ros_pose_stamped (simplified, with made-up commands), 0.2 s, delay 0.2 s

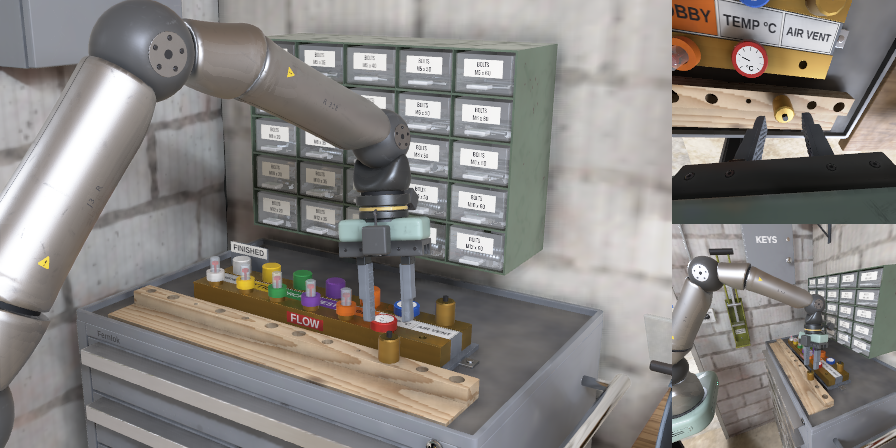R 550 -166 81, -18 -17 -97, 22 -97 13, 41. Camera -329 -656 493, 81 52 -28, 54 -84 0
pose: {position: {x: 0.5504, y: -0.1664, z: 0.0809}, orientation: {x: 0.986, y: 0.105, z: -0.100, w: 0.077}}
gripper: {position: 0.0409}

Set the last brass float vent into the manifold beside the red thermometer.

pose: {position: {x: 0.5440, y: -0.1724, z: 0.0838}, orientation: {x: 0.999, y: 0.015, z: -0.020, w: 0.020}}
